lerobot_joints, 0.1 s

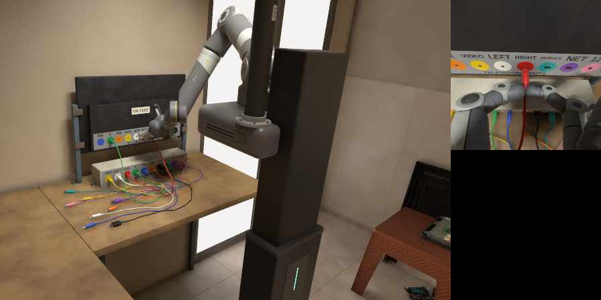R joints 30 66 32 117 24 -58 68, 700 -1 179, 79 -1 -62, -1 -100 0, 0, tips 0 -13 159, 30 125 156, 0 9 161, -30 125 157. Torso joints 982. Base. Camera -623 775 675, 69 -65 -33, -66 -74 8
{"j1.pos": 30.2, "j2.pos": 66.0, "j3.pos": 31.6, "j4.pos": 117.0, "j5.pos": 23.8, "j6.pos": -57.8, "j7.pos": 68.4, "grip.pos": 0, "thumb_x.pos": 0.0, "thumb_y.pos": -13.2, "thumb_z.pos": 158.5, "index_x.pos": 30.3, "index_y.pos": 125.0, "index_z.pos": 156.3, "middle_x.pos": 0.0, "middle_y.pos": 9.5, "middle_z.pos": 160.7, "ring_x.pos": -30.3, "ring_y.pos": 124.6, "ring_z.pos": 156.6, "t1.pos": 981.7, "forward.pos": 0.0, "left.pos": 0.0, "turn_left.pos": 0.0}

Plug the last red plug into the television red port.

{"j1.pos": 29.8, "j2.pos": 66.1, "j3.pos": 31.5, "j4.pos": 115.8, "j5.pos": 23.8, "j6.pos": -56.8, "j7.pos": 68.0, "grip.pos": 0, "thumb_x.pos": 0.0, "thumb_y.pos": -10.8, "thumb_z.pos": 158.0, "index_x.pos": 30.3, "index_y.pos": 125.6, "index_z.pos": 155.8, "middle_x.pos": 0.0, "middle_y.pos": 3.5, "middle_z.pos": 160.2, "ring_x.pos": -30.3, "ring_y.pos": 125.0, "ring_z.pos": 156.2, "t1.pos": 981.7, "forward.pos": 0.1, "left.pos": 0.0, "turn_left.pos": 0.0}
